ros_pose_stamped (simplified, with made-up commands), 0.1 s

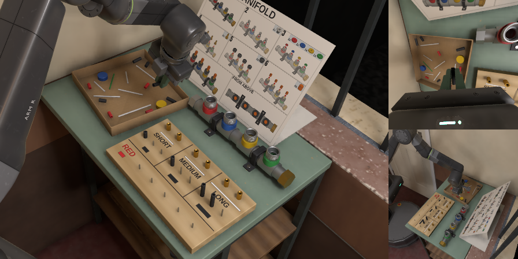R 703 13 111, 17 34 -92, -28 -88 -38, 9. Base. Camera -67 -443 855, 63 29 -72, 47 -88 7
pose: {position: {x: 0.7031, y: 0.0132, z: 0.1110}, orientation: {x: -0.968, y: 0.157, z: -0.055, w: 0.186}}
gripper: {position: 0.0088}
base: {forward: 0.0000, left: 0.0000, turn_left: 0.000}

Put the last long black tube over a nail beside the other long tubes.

pose: {position: {x: 0.6768, y: -0.0227, z: 0.1190}, orientation: {x: -0.952, y: 0.213, z: -0.017, w: 0.218}}
gripper: {position: 0.0000}
base: {forward: 0.0000, left: -0.0001, turn_left: 0.000}
